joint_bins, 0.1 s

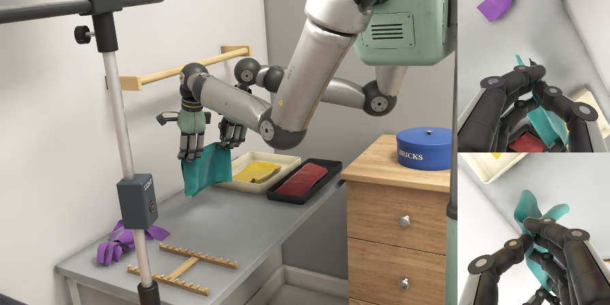R joints 14 2 -23 99 -4 -89 -125, 591 -77 959, 39 4 -92, -82 47 -33, 0, tips 0 -10 144, 23 -2 143, 0 7 147, -23 -3 146. L joints 26 -6 -18 81 -10 -92 169, 637 49 959, 26 -3 -96, 73 -65 22, 0, tips 0 9 144, 23 4 143, 0 -8 148, -23 3 145. Torso joints 891. Base. Camera -242 1092 1393, 55 -78 -31, -83 -55 -9

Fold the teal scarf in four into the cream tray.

132 125 132 123 121 130 119 0 128 128 128 128 128 128 128 128 128 128 128 128 127 130 115 131 185 130 96 0 128 128 128 128 128 128 128 128 128 128 128 128 128 128 128 128
